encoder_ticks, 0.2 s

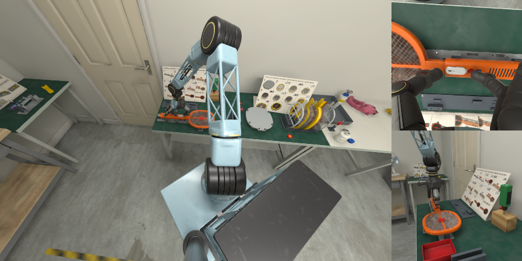R joints 35 50 30 105 -40 37 -30, 694 -138 77, -1 0 -100, 64 77 -1, 57, tips 0 -41 165, 30 124 158, 0 40 168, -30 124 158. Torso joints 572. Camera 0 163 912, 47 -32 -82, -55 -83 0
2444,2614,2391,3243,1590,2468,1703,57,0,-41,165,30,124,158,0,40,168,-30,124,158,572

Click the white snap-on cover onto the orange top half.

2446,2612,2392,3245,1592,2469,1701,60,0,-43,168,30,124,158,0,41,171,-30,124,157,572
